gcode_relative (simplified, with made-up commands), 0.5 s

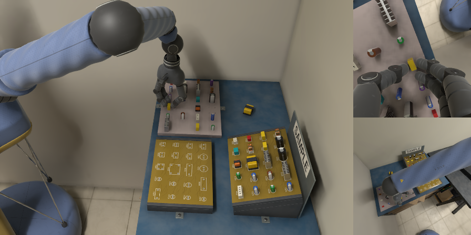R 587 -513 30, -3 3 -100, -22 97 4, 12, tips 0 -18 177, 15 17 178, -15 17 178. Base. Camera -195 -1270 928, 55 50 -67, 68 -73 0

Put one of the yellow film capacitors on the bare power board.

G91 G1 X0.0 Y0.1 Z-4.4 A0.0 B0.0 C0.0 S4.8
M100 (thumb) 0.0 4.8 -0.1
M100 (index) 0.0 -4.5 0.4
M100 (middle) 0.0 -4.5 0.4
